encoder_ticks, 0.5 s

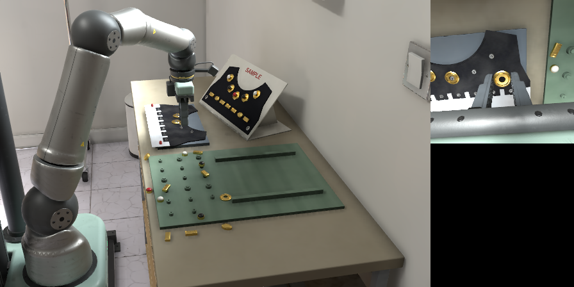R joints -30 19 21 95 -8 68 54, 380 366 71, 0 -1 -100, 0 -100 1, 26. Torso joints 320. Camera 213 -959 671, 17 87 -45, 98 -19 0
1704,2267,2291,3126,1961,2820,2657,26,320

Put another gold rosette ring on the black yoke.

1644,2346,2293,3046,1933,2824,2718,0,320
